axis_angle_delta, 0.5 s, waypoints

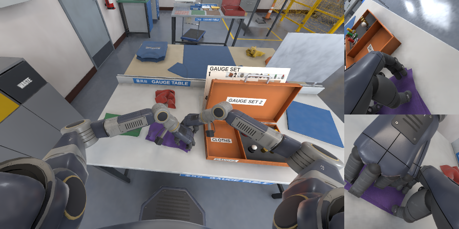R 452 -56 20, 0 0 -100, 21 98 0, 31, tips 15 24 125, 24 70 125, 6 70 125, -10 40 66, -21 39 60. L 367 -27 21, 0 1 -100, 21 98 1, 31, tips 15 -23 125, 24 -69 126, 7 -70 125, -10 -40 66, -21 -39 60. Base. Head 5 52. Camera 109 6 606, 61 5 -79, 9 -100 0

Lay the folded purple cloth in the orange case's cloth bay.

right position: 0.0 0.0 0.2; rotation: 0.19 -0.33 -0.93 0.2; gripper: 3.1; thumb: 0.0 0.0 -0.1; index: 0.0 0.0 0.0; middle: 0.0 0.0 0.0; ring: 0.0 0.0 0.0; little: 0.0 0.1 -0.1
left gripper: 3.1; thumb: 0.0 0.0 0.0; index: 0.0 0.0 0.0; middle: 0.0 0.0 0.0; ring: 0.0 0.0 0.0; little: 0.0 0.0 -0.1
base: 0.0 0.0 0.0
